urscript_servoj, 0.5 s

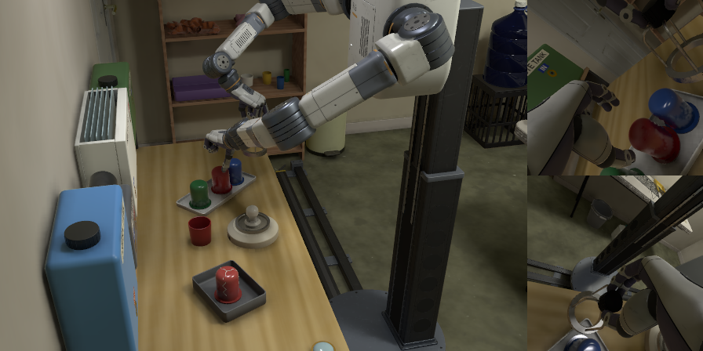R joints 63 62 -92 101 104 -87 -124, 352 -307 952, 0 0 -100, -94 34 0, 25, tips 15 26 124, 23 67 125, 6 65 125, -10 43 56, -22 42 51. L joints 61 -1 -111 70 4 -15 59, 479 -229 884, 25 -27 -93, -23 92 -33, 70, tips 15 -4 125, 24 -89 126, 6 -89 126, -10 -40 66, -21 -39 59. Torso joints 857. Base. Camera 649 1356 1754, -16 -85 -51, -98 20 -2
servoj([1.0982, 1.0783, -1.6052, 1.7649, 1.8149, -1.5180, -2.1672]) # right
rq_move(189) # right
set_thumb([0.015, 0.026, 0.124]) # right
set_index([0.023, 0.067, 0.125]) # right
set_middle([0.006, 0.065, 0.125]) # right
set_ring([-0.010, 0.043, 0.056]) # right
set_little([-0.022, 0.042, 0.051]) # right
servoj([1.0629, -0.0179, -1.9374, 1.2215, 0.0716, -0.2661, 1.0349]) # left
rq_move(70) # left
set_thumb([0.015, -0.004, 0.125]) # left
set_index([0.024, -0.089, 0.126]) # left
set_middle([0.006, -0.089, 0.126]) # left
set_ring([-0.010, -0.040, 0.066]) # left
set_little([-0.021, -0.039, 0.059]) # left
set_torso([0.857])
set_base([0.000, 0.000, 0.0000])

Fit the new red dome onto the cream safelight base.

servoj([1.0983, 1.0797, -1.6047, 1.7657, 1.8156, -1.5182, -2.1681]) # right
rq_move(228) # right
set_thumb([0.016, 0.042, 0.119]) # right
set_index([0.023, 0.061, 0.123]) # right
set_middle([0.006, 0.055, 0.121]) # right
set_ring([-0.010, 0.043, 0.055]) # right
servoj([1.0525, -0.0559, -1.9421, 1.1689, 0.0738, -0.2381, 1.0247]) # left
set_index([0.024, -0.089, 0.125]) # left
set_little([-0.022, -0.039, 0.059]) # left
set_base([0.000, 0.000, 0.0001])
